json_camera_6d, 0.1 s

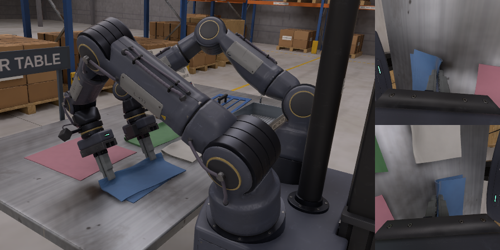R -115 99 1104, 35 94 1, 72 -26 -65, 4. L -216 141 973, 36 93 1, -72 27 64, 5. Base. Camera 491, 5 -94 -33
{"right": {"position": [-0.115, 0.099, 1.104], "rotation": [0.602, -0.235, 0.763, 0.718, -0.258, -0.646], "gripper": 0.004}, "left": {"position": [-0.216, 0.141, 0.973], "rotation": [-0.594, 0.237, -0.769, -0.721, 0.268, 0.639], "gripper": 0.005}, "base": [0.000, 0.000, 0.000]}

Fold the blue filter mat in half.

{"right": {"position": [-0.115, 0.099, 1.104], "rotation": [0.602, -0.236, 0.763, 0.718, -0.260, -0.646], "gripper": 0.000}, "left": {"position": [-0.216, 0.141, 0.973], "rotation": [-0.594, 0.235, -0.769, -0.721, 0.270, 0.639], "gripper": 0.022}, "base": [0.000, 0.000, 0.000]}
